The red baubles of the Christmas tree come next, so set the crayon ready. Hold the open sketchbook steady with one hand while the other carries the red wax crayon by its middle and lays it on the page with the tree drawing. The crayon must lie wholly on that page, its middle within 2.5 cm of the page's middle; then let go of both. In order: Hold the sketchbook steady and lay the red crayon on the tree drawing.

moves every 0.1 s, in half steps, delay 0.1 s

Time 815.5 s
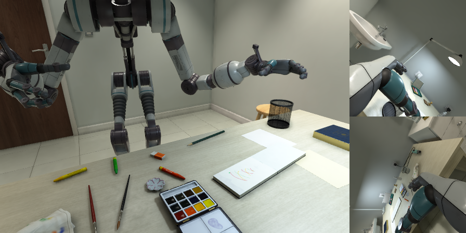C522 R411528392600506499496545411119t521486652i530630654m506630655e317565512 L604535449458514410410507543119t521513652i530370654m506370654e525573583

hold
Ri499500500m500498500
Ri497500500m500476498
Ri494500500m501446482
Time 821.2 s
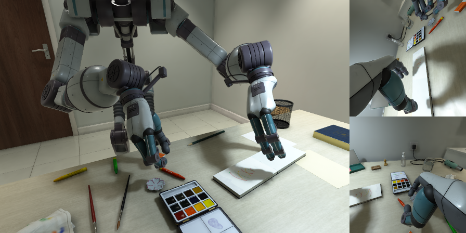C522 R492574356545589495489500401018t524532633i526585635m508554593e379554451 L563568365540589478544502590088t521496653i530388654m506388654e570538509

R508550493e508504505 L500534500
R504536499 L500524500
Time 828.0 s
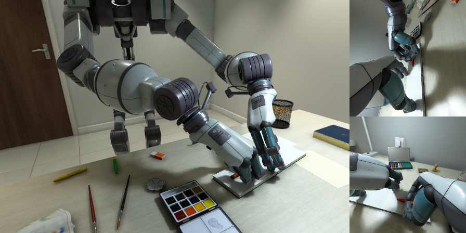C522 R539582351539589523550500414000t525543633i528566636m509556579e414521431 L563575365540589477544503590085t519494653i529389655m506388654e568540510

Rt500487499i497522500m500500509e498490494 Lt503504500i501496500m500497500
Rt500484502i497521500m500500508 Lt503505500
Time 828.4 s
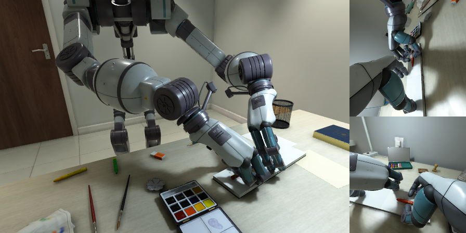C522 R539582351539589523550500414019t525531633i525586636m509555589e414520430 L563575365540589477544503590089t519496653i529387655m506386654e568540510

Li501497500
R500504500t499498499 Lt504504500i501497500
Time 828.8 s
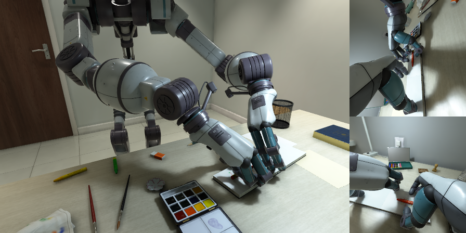C522 R539582351539589523550500414027t524526633i525591635m509554593e414520430 L563575365540589477544503590093t519499653i529385655m506385654e568540510

Lt505503500
R502500499t501500500 Lt505502500
R500492500 Lt505502501
R498478501e484486487 L500508500t506501501
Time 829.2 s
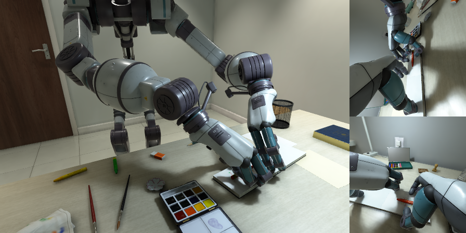C522 R539582351539589523550500414027t524525633i525591635m509554593e414520430 L563575365540589477544503590095t520500653i529384655m506385654e568540510

R492462501 L500500500i502500499
R484448502 L501490502t502497500i501501500m500501500
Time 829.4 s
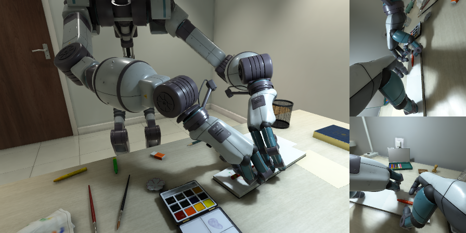C522 R539580351539589523550500414027t525525633i525591635m509554593e412519429 L563575365540589478544503590096t521501654i529384655m506385654e568540510

R471436507 L501474502t500491501i500505501m500503500
R455428511 L501456504t498486500i499508501m500505500
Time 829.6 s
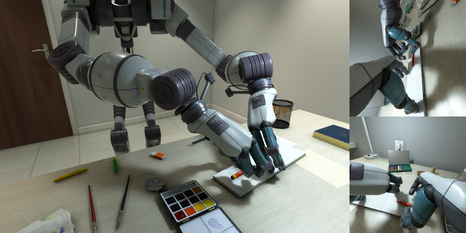C522 R537575351539589522550500414027t525525633i525591635m509554593e408518427 L563575365540589478544502590095t524501654i531385654m506385654e568540510

R439430515t499500500e417486479 L502436512t498501499i499500500m500499500
R432436518 L503426525
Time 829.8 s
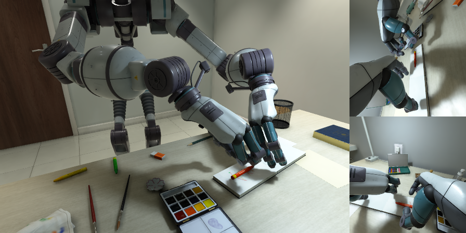C522 R533567352539589522550499413027t525525633i525591635m509554593e401517425 L564570365540589478544503590085t522493654i530389655m506388654e569538510

R430448518 L508424542
R434460517 L510432558
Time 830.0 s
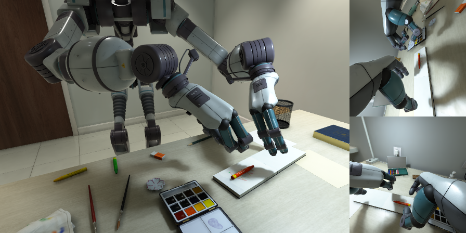C522 R526560354539589522550499413027t524526633i525591635m509554593e392516423 L564562368540589477544503590088t521495653i530387655m506386654e572536511

R446474515e445510502 L513444568
R461484511e464510506 L511456567
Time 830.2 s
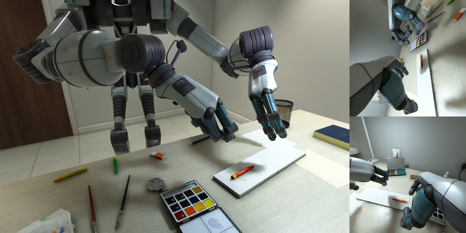C522 R519556356540589522550499413027t524526633i525591635m509554593e383516423 L565555374540589477544503590092t521498653i530386655m506385654e576533515

R481494505e482506505 L509474557
L509484539
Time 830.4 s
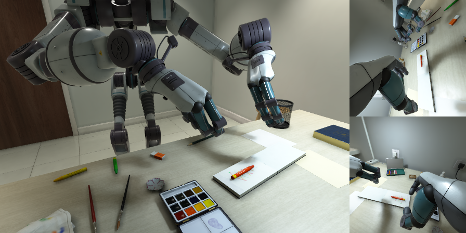C522 R514554357540589522550499413027t524526633i525591635m509554593e379517423 L565550381540589477544503590092t521498653i530386655m506385654e580531521

R500502500 L504496522
L503498507
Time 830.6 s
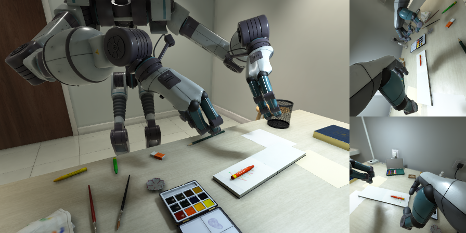C522 R513553357540589523550500414027t524526633i525591635m509554593e378517423 L566548385540589477544503590092t521498653i530386655m506385654e582529525

hold
R500500500
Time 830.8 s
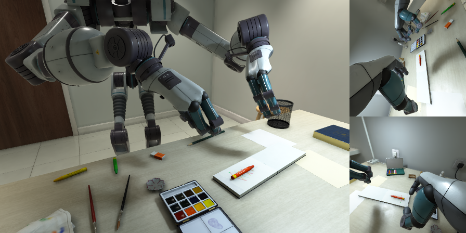C522 R513553357539589523550500414027t524526633i525591635m509554593e378517423 L566548386540589477544503590092t521498653i530386655m506385654e583528526

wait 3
R498500501
hold
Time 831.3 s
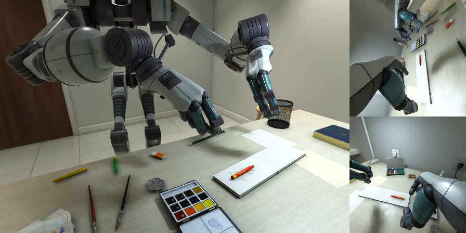C522 R513553357539589523550500414027t524526633i525591635m509554593e378517423 L566548386540589478544503590092t521498653i530386655m506385654e583528526

hold
hold
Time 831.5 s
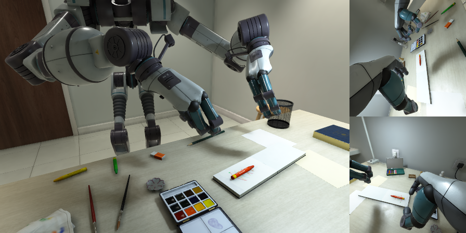C522 R513553357539589523550500414027t524526633i525591635m509554593e378517423 L566548386540589478544503590092t521498653i530386655m506385654e582528526

hold
hold
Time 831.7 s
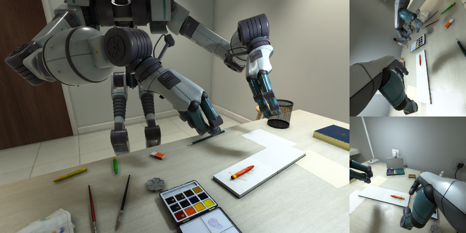C522 R513553357539589523550500414027t524526633i525591635m509554593e378517423 L566548386540589478544503590092t521498653i530386655m506385654e582528526

hold
hold
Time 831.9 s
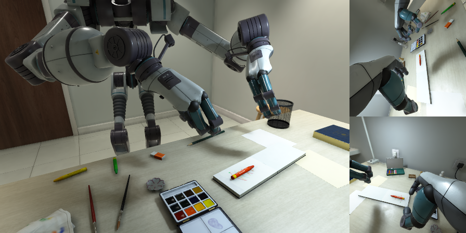C522 R513553357539589523550500414027t524526633i525591635m509554593e378517423 L566548386540589478544503590092t521498653i530386655m506385654e582528526

hold
hold
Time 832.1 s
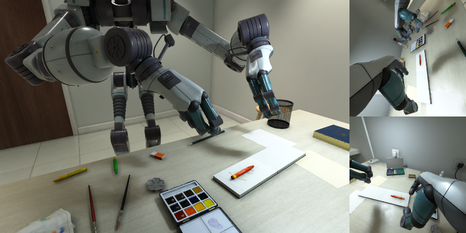C522 R513553357539589523550500414027t524526633i525591635m509554593e378517423 L566548386540589478544503590092t521498653i530386655m506385654e582528526

done
